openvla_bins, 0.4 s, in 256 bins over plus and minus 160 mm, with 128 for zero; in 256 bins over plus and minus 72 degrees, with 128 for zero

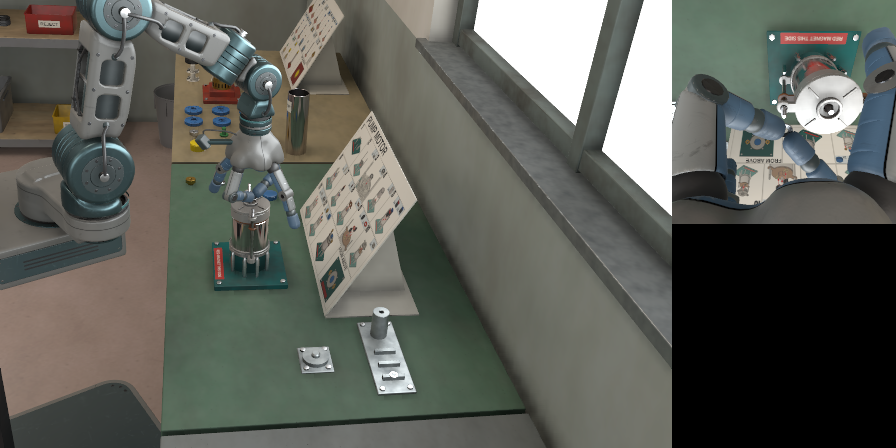R -162 -38 1504, -8 86 50, 58 -37 73, 5, tips 0 -12 127, 102 0 153, 0 12 127, -102 0 153. Base. Camera 919, 8 -86 -50

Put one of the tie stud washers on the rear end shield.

128 135 132 128 128 128 0 128 128 128 128 128 128 128 128 128 128 128 128 128 128 128
